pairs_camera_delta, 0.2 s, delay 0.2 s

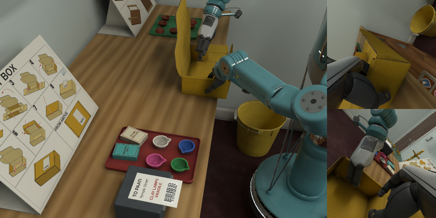R 140 -196 1154, -16 80 57, -40 48 -78, 18, tips 15 24 124, 15 70 126, 6 43 74. L 155 -69 1132, -46 61 65, -24 62 -75, 4, tips 17 -41 123, 21 -61 124, 5 -60 125. Base. Camera 700, 0 -77 -64

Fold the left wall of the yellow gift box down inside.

R: position x=-17 y=+49 z=-37 rotation rx=-4.8 ry=+4.6 rz=-2.5 grip=+1 thumb thumb_x=+0 thumb_y=+0 thumb_z=+0 index index_x=+0 index_y=+0 index_z=+0 middle middle_x=+0 middle_y=+0 middle_z=+0 | L: position x=+0 y=+0 z=+0 rotation rx=+0.1 ry=+0.0 rz=+0.0 grip=-4 thumb thumb_x=+2 thumb_y=-12 thumb_z=-5 index index_x=-1 index_y=+6 index_z=-2 middle middle_x=+0 middle_y=+8 middle_z=-3 | base forward=+0 left=+0 turn_left=+0.0
